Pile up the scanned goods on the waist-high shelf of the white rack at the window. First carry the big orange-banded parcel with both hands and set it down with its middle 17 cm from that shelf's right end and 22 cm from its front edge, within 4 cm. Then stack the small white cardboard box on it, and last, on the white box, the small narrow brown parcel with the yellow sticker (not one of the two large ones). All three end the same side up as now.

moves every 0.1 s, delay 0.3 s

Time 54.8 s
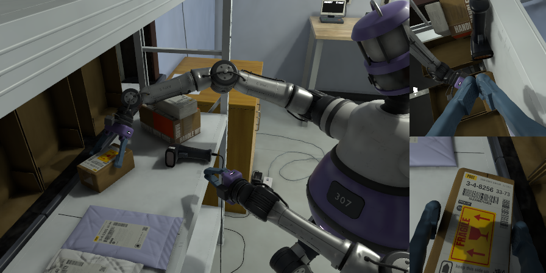C532 R419655458460571442418500557096e517601514 L501652439440517578510599486000e598649348

R513502496500518500500 L495503500
R512502498500516499500e512473483 L495503500
R510502499500514499500e508482488 L496502500
R508502498500513499500e505490495 L496502500
R509502497500512499500e504494500 L496502500
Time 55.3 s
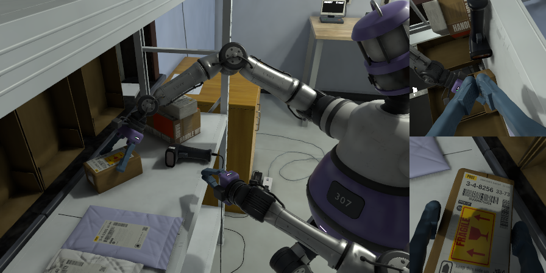C532 R425655456443570457439500580097e524584510 L499653440440517578510599486000e597651350

R510503496500512499500e502497502 L495503500
R510503496500512500500e501498502 L495502500
R512503496500514500500e501498501 L495503500
R515503496500517500500e501499500 L494504500
R517503495500519500500e500500498 L493504500
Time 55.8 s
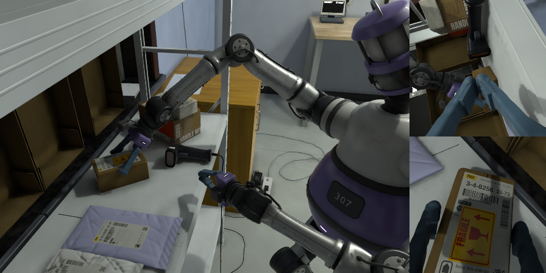C532 R431655455435571472460500592097e527580509 L497654440440517578510599486000e596652353

R519503494500519500500e498502496 L493503500
R521503493500520500500e497504495 L494502501
R522502493500520500500e495507494 L495503500
R527503492500519500500e494508494 L495503500
R533503490500518500500e493510494 L495503500500499499500
